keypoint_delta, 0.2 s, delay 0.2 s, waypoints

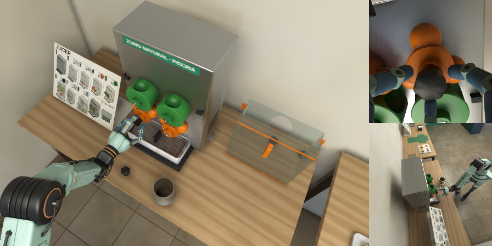R -189 893 568, 51 1 86, -65 -65 39, 52, tips 0 -33 146, 30 17 147, -30 17 146. Base. Camera 1095, 2 84 54, 100 -2 0

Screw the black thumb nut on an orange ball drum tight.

R500500500509492495490508506t500500500i500500500m500499500 B500500500
